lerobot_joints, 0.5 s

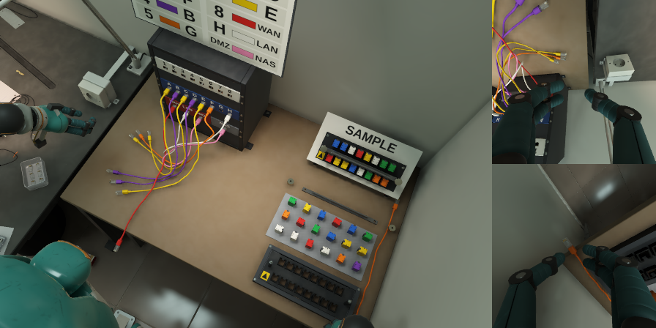R joints 34 103 -59 91 97 -56 -55, 315 -626 62, -1 -12 -99, 55 83 -10, 26, tips 0 -22 145, 12 21 146, -12 21 146. L joints 52 75 -41 126 54 -69 -37, 502 253 196, 62 -12 -78, 19 98 1, 31, tips 0 25 146, 12 -23 147, -12 -23 146. Torso joints 480. Base. Camera 162 -394 1171, 40 17 -90, 46 -89 3
{"right_j1.pos": 33.8, "right_j2.pos": 103.1, "right_j3.pos": -58.9, "right_j4.pos": 91.3, "right_j5.pos": 97.2, "right_j6.pos": -56.5, "right_j7.pos": -55.4, "right_grip.pos": 20, "right_thumb_x.pos": 0.0, "right_thumb_y.pos": -22.0, "right_thumb_z.pos": 145.5, "right_index_x.pos": 11.5, "right_index_y.pos": 20.7, "right_index_z.pos": 146.5, "right_middle_x.pos": -11.5, "right_middle_y.pos": 20.8, "right_middle_z.pos": 146.4, "left_j1.pos": 51.9, "left_j2.pos": 75.3, "left_j3.pos": -41.1, "left_j4.pos": 125.8, "left_j5.pos": 53.6, "left_j6.pos": -69.0, "left_j7.pos": -37.1, "left_grip.pos": 25, "left_thumb_x.pos": 0.0, "left_thumb_y.pos": 24.8, "left_thumb_z.pos": 145.6, "left_index_x.pos": 11.5, "left_index_y.pos": -23.1, "left_index_z.pos": 146.5, "left_middle_x.pos": -11.5, "left_middle_y.pos": -23.4, "left_middle_z.pos": 146.5, "t1.pos": 480.4, "forward.pos": 0.0, "left.pos": 0.0, "turn_left.pos": 0.0}

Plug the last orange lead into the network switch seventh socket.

{"right_j1.pos": 31.8, "right_j2.pos": 101.1, "right_j3.pos": -58.3, "right_j4.pos": 86.8, "right_j5.pos": 99.3, "right_j6.pos": -55.0, "right_j7.pos": -88.3, "right_grip.pos": 20, "right_thumb_x.pos": 0.0, "right_thumb_y.pos": -21.7, "right_thumb_z.pos": 145.6, "right_index_x.pos": 11.5, "right_index_y.pos": 20.4, "right_index_z.pos": 146.6, "right_middle_x.pos": -11.5, "right_middle_y.pos": 20.6, "right_middle_z.pos": 146.4, "left_j1.pos": 51.9, "left_j2.pos": 75.3, "left_j3.pos": -41.1, "left_j4.pos": 125.8, "left_j5.pos": 53.6, "left_j6.pos": -69.0, "left_j7.pos": -37.1, "left_grip.pos": 25, "left_thumb_x.pos": 0.0, "left_thumb_y.pos": 24.8, "left_thumb_z.pos": 145.6, "left_index_x.pos": 11.5, "left_index_y.pos": -23.7, "left_index_z.pos": 146.4, "left_middle_x.pos": -11.5, "left_middle_y.pos": -22.8, "left_middle_z.pos": 146.3, "t1.pos": 480.4, "forward.pos": 0.1, "left.pos": 0.0, "turn_left.pos": 0.0}
